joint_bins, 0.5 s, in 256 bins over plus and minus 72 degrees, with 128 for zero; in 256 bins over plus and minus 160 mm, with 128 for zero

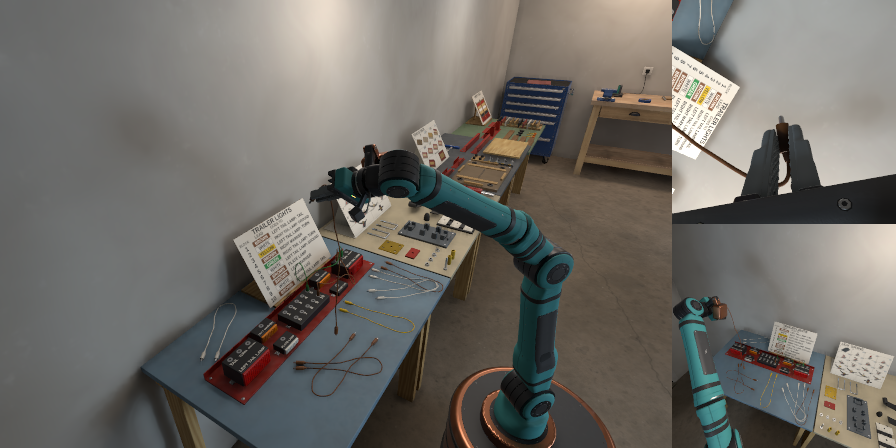R joints -13 6 54 -42 69 84, 778 25 1445, 79 -45 -42, 61 47 64, 11. Base. Camera 760 895 1859, -3 -87 -49, -100 4 -1

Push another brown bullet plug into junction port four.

128 128 128 128 128 128 0 128 128 128
